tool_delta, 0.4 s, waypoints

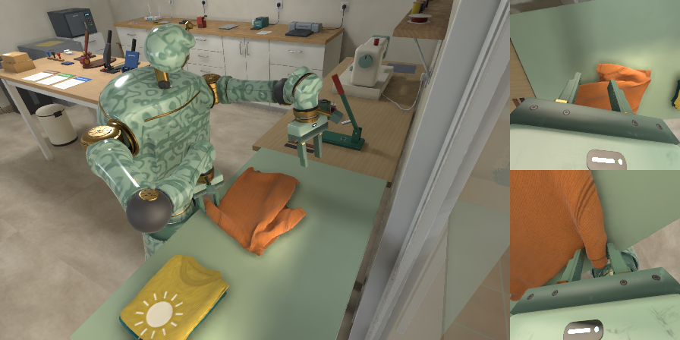R -183 675 725, 1 100 1, -81 1 -59, 44. L 142 469 687, 14 98 -10, -77 5 -64, 50. Base. Camera 1492, -2 59 81, 100 4 0

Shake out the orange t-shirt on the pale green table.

R502499501501500500500 L500500500 B500500500
